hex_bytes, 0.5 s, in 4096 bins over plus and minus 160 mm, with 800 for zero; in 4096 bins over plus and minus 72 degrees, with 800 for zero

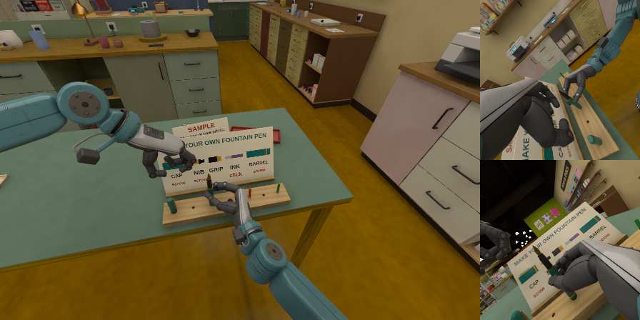R -79 438 338, -90 10 43, 42 -10 90, 10, tips 17 36 125, 22 62 127, 5 60 129. L -160 353 327, 0 100 -1, -95 -1 -32, 16, tips 17 -26 107, 17 -69 108, 6 -44 74. Base. Head -6 43. Camera 519, 0 68 73, 100 0 0

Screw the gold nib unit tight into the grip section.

800800800800800800FFF8008008008008008008008008007DA8E68058087F75C3D5C800800800800800800800800800800800800800800
